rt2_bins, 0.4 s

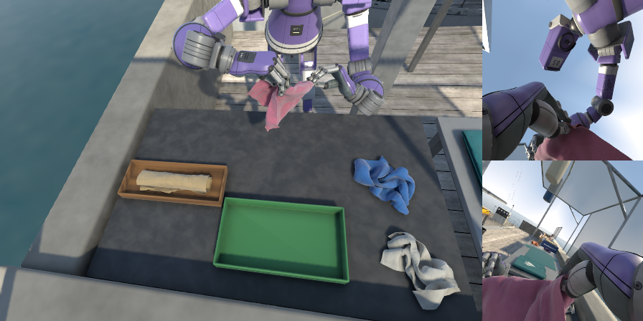R 610 -78 1186, 5 56 -82, 21 80 56, 0, tips 14 47 122, 21 55 125, 4 53 125, -13 50 122. L 450 25 1059, 22 -97 2, 49 9 -87, 0, tips 14 -38 125, 23 -50 126, 5 -49 125, -13 -47 121. Base. Camera 1119 -97 1647, -52 -13 -85, -7 99 -11

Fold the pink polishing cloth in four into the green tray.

0 150 130 108 122 127 101 255 128 128 128 128 128 128 128 128 128 128 128 128 132 131 140 114 178 134 255 128 128 128 128 128 128 128 128 128 128 128 128 128 128 128
